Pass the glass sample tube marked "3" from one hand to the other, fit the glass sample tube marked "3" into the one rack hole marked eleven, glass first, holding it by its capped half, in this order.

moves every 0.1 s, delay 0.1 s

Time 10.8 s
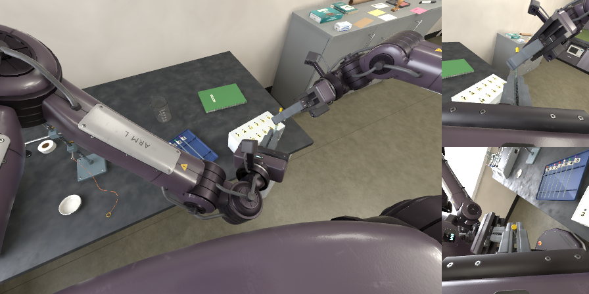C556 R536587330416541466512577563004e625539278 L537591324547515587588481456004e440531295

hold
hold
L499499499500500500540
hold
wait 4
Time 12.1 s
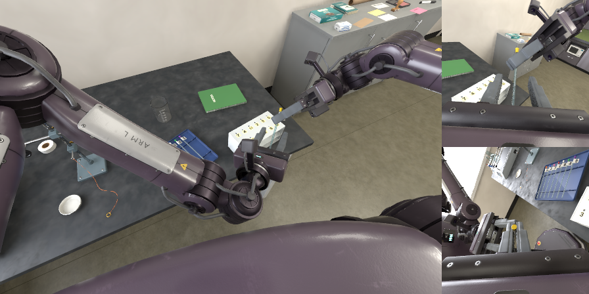C556 R536587330416543468514575565004e624539278 L537591324547515587588481456044e440532295

R494502521514502495500
R493501523515503494500
R493501523516503494500
R494501522516503494500 L499504502498500501500
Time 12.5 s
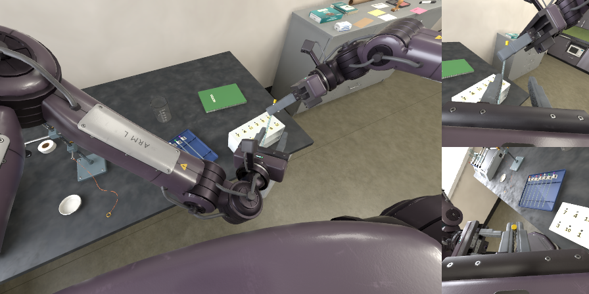C556 R533588340419555480521560577004e623533280 L537591324547515587588481456044e440532295

R494501522515503494500e496493506 L498513508496500504500
R494500523515503494500 L495522514493500508500
R494500523516503494500 L494528519490500510500
R493500523516503494500 L492533522489500511500
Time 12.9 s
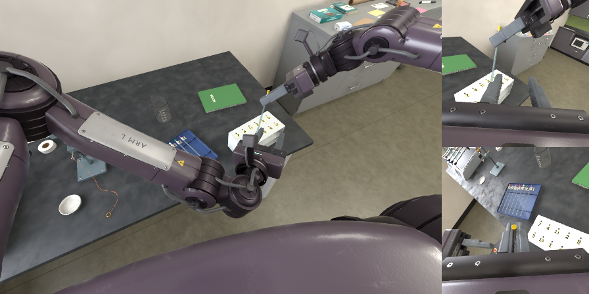C556 R531589351424565497529538588004e620530283 L536597328545523586589484457044e432543295

R494500523515503494500 L492533522489501512500
R495501523515503494500 L493533521489501512500
R495504522516503494500 L493533521488500512500
R495509518513502495500 L493530519489500511500
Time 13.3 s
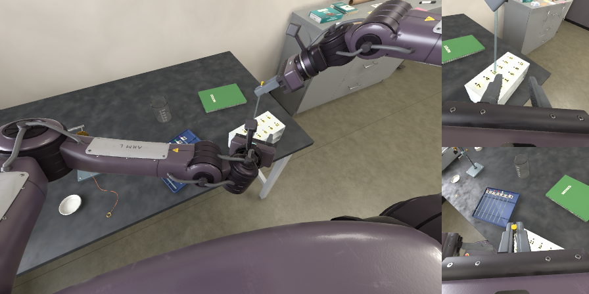C556 R529590362431570516535513593004e618525285 L533612338540545580591493459044e424566291

R497513510507501497500 L493525515491500509500
R499511503 L495516510494500506500
R500505499 L498506503
hold
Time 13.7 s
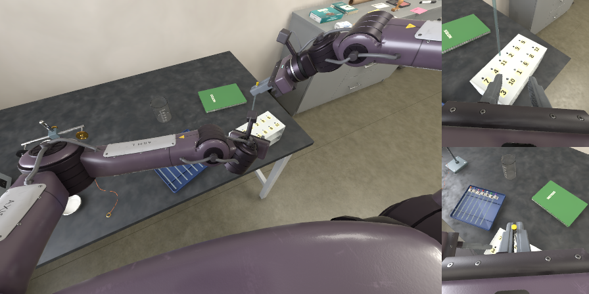C556 R527595367435571526537500593004e616524287 L531623345532561573591500459044e428576289

hold
R499499498
R499502499501500500500
R499505499
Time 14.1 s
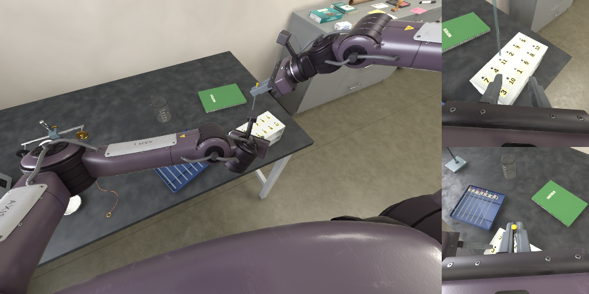C556 R527595367434571526537500593004e616524288 L531623345532561572591500459044e428576289

R499507498
R499506498
R499505498
R499504498
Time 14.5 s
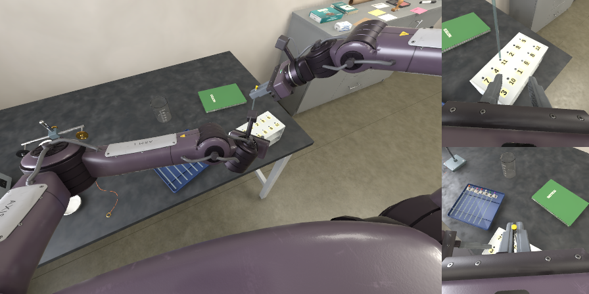C556 R527598367434571527537499593004e616525288 L531623345532561572591500459044e428576289

R500505499
R500507499
R499510499
R499513498
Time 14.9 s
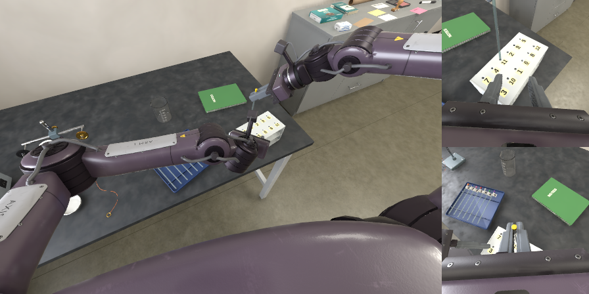C556 R527601367434571527537500593004e615525289 L531623345532561572591500459044e428576289

R500515498
R500516498
R499517498
R499516499
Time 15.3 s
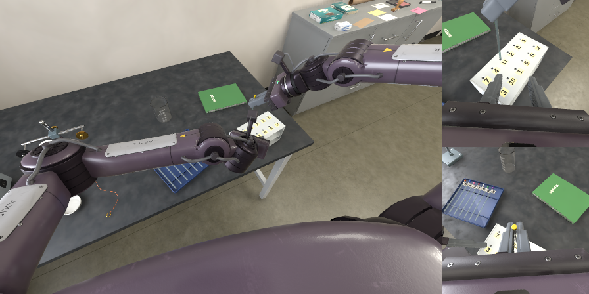C556 R527608367434571527537499593004e614526291 L531623345532561572591500459044e428576289

R500516499
R500516499
R500515498
R499513498
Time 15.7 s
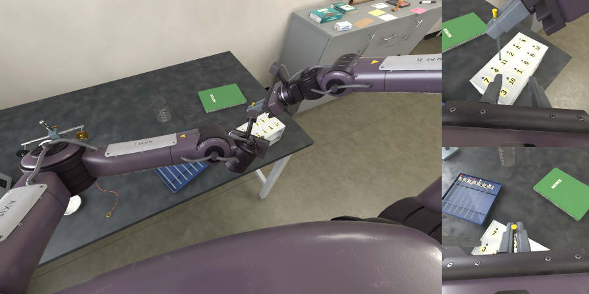C556 R527616367434571527537499593004e613528294 L531623345532561572591500459044e428576289

R499510498
R500507499
R500504499
hold
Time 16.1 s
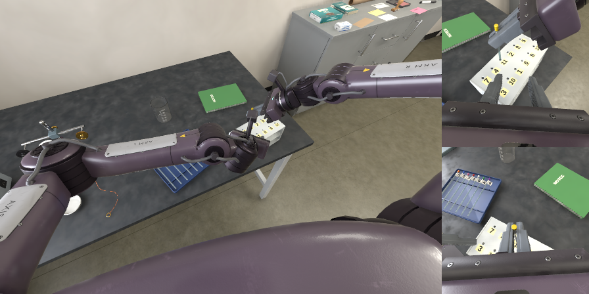C556 R527620367434570527537499593004e611529296 L531623345532561572591500459044e428576289

hold
hold
R500501499500500500532
hold
hold
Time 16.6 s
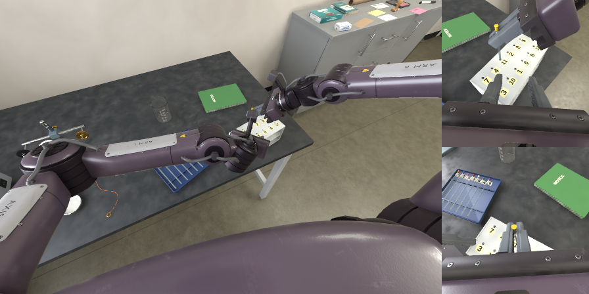C556 R527620367434570527537500593004e611529297 L531623346532561572591500459044e428576289

hold
hold
hold
hold
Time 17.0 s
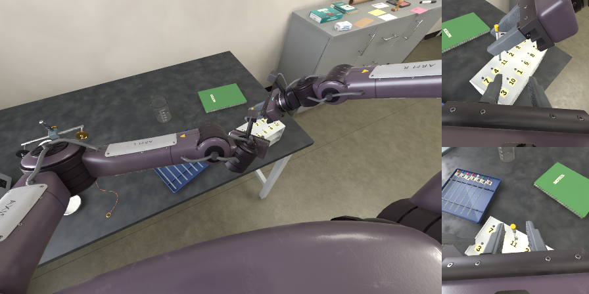C556 R527621367434570527537500593036e611529296 L531623345532561572591500459044e428576289

hold
R504497497 L498498497
R512494494e510505489 L497495494
R520488490 L495491489
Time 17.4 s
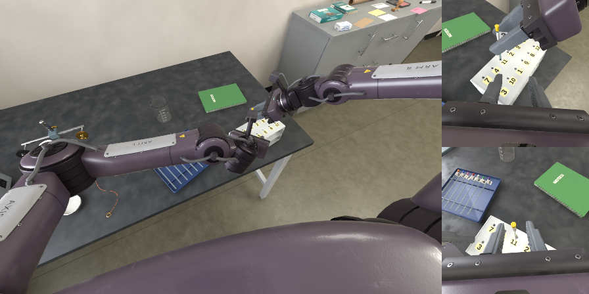C556 R529620366434570527537499593036e612529295 L530623345532561572591500460044e428576288

R527482487 L494488484
R528473487 L493485483
R526463488e521527466 L492485482
R522462489 L493488484
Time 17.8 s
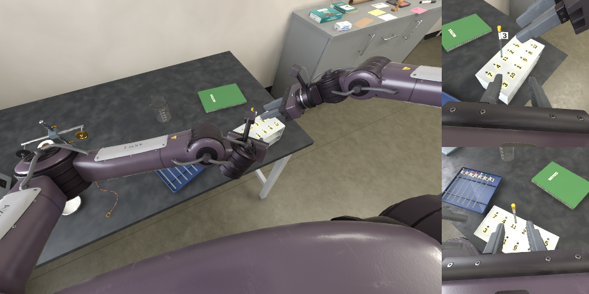C556 R540611362434570527537499593036e622535283 L528617339532561572591500459044e425578287

R517469490 L494491489
R510481493 L496494494
R504492496
R501497498
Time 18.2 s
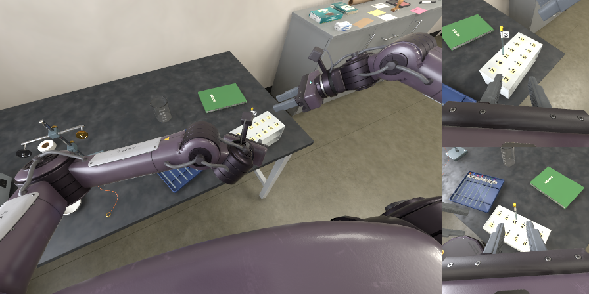C556 R546600360434570527537499593036e627550273 L526614335532561572591500459044e423581286

L499499499
hold
hold
hold
L500499497
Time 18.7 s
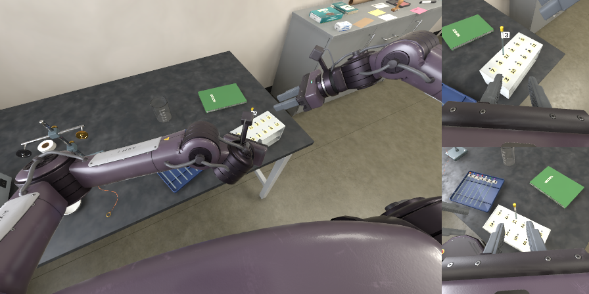C556 R546600359434570527537499593036e627550273 L526614335532561572591500459044e424581285

R500499498
hold
hold
hold
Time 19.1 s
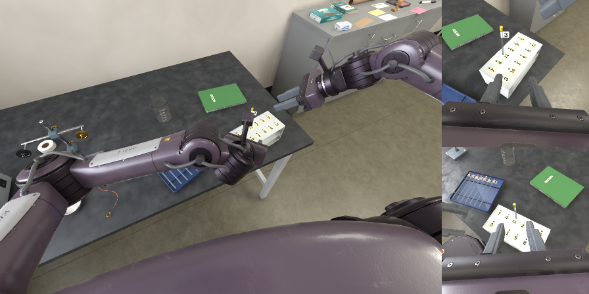C556 R546600359434570527537499593036e627550273 L526614335532561572591500459044e424581285

hold
hold
hold
hold
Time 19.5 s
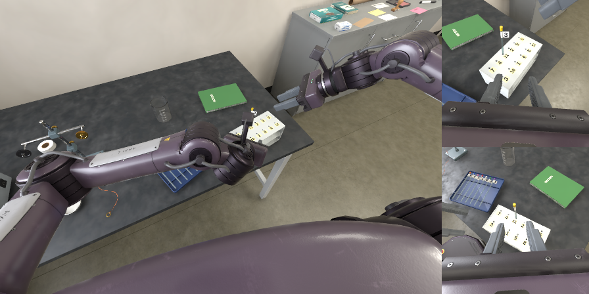C556 R546600359434570527537499593036e627550273 L526614335532561572591500459044e424581285

hold
hold
hold
hold
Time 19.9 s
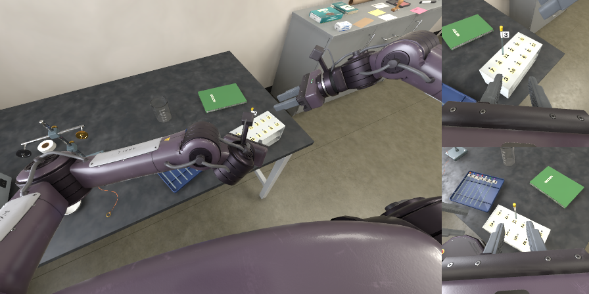C556 R546600359434570527537499593036e627550273 L526614335532561572591500459044e424581285

done
